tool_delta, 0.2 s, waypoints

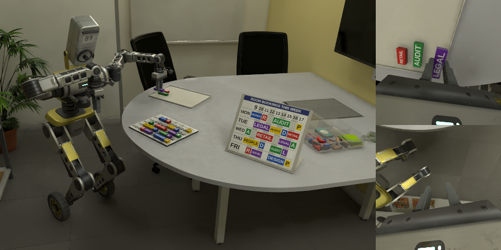R -438 724 1635, 0 100 0, 56 0 -83, 35. L -163 827 2249, 1 100 0, -55 0 -83, 23. Base. Camera 896, 2 44 90, 100 -4 0

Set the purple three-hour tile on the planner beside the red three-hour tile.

R501500500500500501500 L541545480500499500477 B500500500
